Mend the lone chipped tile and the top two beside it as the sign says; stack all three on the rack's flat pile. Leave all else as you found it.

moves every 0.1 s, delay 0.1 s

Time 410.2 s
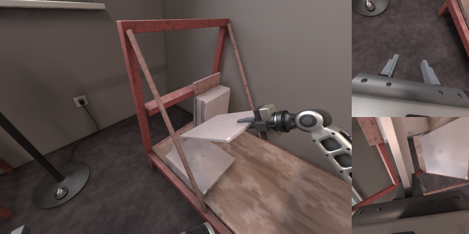C538 R563593357451559564537580453010e608582254 L419638270493587549599501514055e449600176 E482537

R481529518508492505500e485511519
R487513511e484513512
R494495505508500506500e491509505
R498485502e494507501
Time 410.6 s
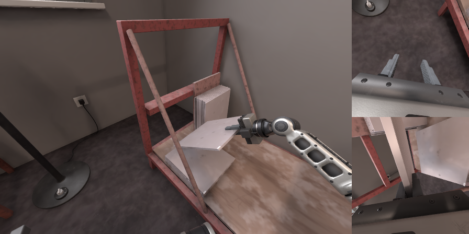C538 R557607363447561558542579456010e607582262 L419638270492587549599501514055e449600176 E482537

Re493507501
Re493507502
Re494506502
R497490502e493506502
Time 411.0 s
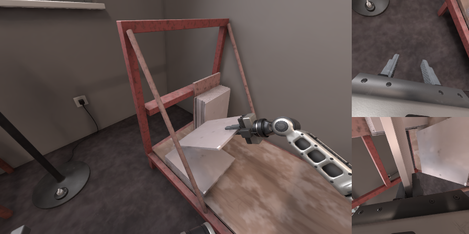C538 R557606363446561558542579456010e607582262 L419638270493587549599500514055e449600176 E482537

R492503504508500507500e487513503
R486518506e480520505
R483527507e477522507
R482526508e477520507
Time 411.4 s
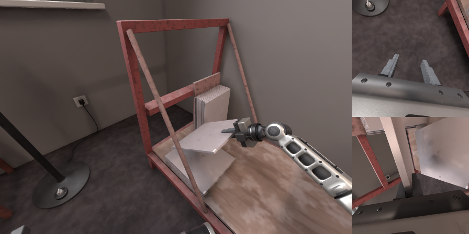C538 R554615364446560559542580456010e604585262 L419638270493587549599500514055e449600176 E482537

R483522507507500507500e478519506
R485519505e479517505
R489515502506500506500e484514503
R492516501499501501520e487511500
